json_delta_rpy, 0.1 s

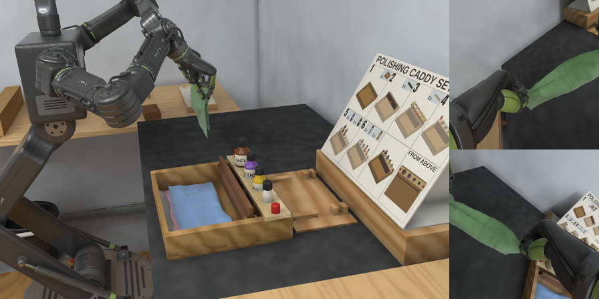R 450 -231 208, 0 6 -100, 100 1 0, 0, tips 16 47 123, 16 61 125, 6 45 63, -10 43 56, -22 42 51. L 446 -27 206, 1 -6 -100, -100 -3 -1, 0, tips 16 -46 121, 16 -62 123, 7 -45 63, -10 -43 56, -22 -42 51. Base. Camera 226 -1553 591, 19 90 -39, 97 -23 -5

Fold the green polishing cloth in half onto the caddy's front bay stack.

{"right": {"position": {"x": -0.1, "y": -0.8, "z": -0.1}}, "left": {"position": {"x": -0.1, "y": -0.8, "z": 0.0}}, "base": {"forward": -5.1, "left": -14.3, "turn_left": 0.0}}
